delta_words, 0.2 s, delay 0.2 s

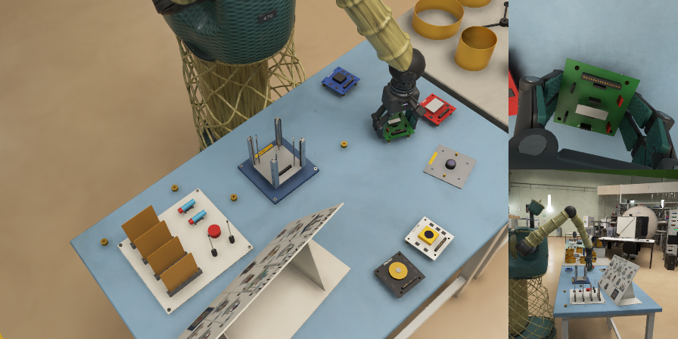R 299 1157 930, 0 100 0, -97 0 -26, 83. Base. Camera 2056, -7 82 57, 100 8 0

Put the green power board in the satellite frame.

R left 1 up 11 close 10 B500500500
